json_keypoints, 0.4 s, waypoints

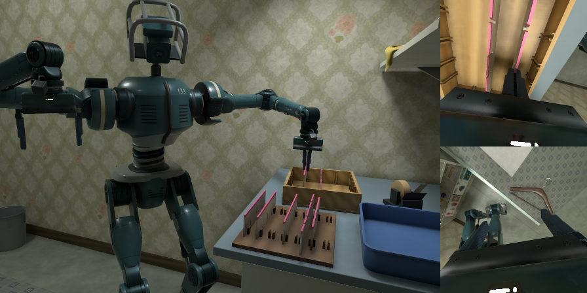R 307 -370 1049, 0 0 -100, 0 -100 0, 110. L 320 516 888, 0 0 -100, -76 -65 0, 3. Base. Camera 1161 -403 1180, -84 51 -18, 52 86 2
{"right": {"points": [307.0, -369.7, 1168.6, 307.0, -304.7, 1048.6, 307.0, -434.7, 1048.6]}, "left": {"points": [320.5, 516.1, 1007.8, 311.5, 508.4, 887.9, 328.9, 523.3, 887.8]}, "base": [0.0, 0.0, 0.000]}

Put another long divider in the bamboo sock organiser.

{"right": {"points": [307.0, -369.7, 1168.5, 307.1, -304.8, 1048.5, 307.1, -434.8, 1048.5]}, "left": {"points": [321.1, 516.0, 971.8, 312.9, 509.1, 851.9, 328.1, 522.1, 851.8]}, "base": [-0.1, 0.1, 0.000]}
